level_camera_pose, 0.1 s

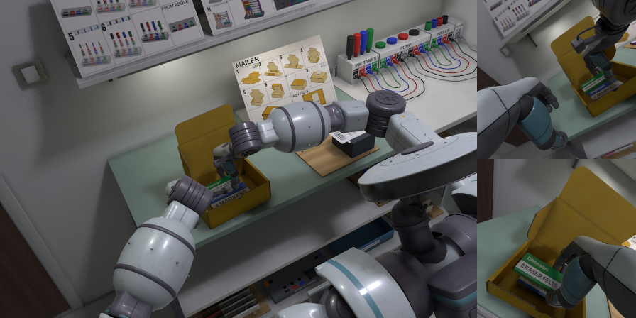R -138 955 1044, 1 100 0, -52 0 86, 46, tips 21 19 153, 30 86 155, 6 86 154. L -246 884 829, -8 99 14, 50 16 -85, 59, tips 22 -18 153, 30 -98 155, 6 -98 155. Base. Camera 1879, -7 64 76, 99 11 0
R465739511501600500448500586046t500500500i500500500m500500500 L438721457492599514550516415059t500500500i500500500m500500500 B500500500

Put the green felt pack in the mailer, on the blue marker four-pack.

R464739512500600501448499586032t502519497i500488497m500494498 L439721457492599514550516415060t500501500
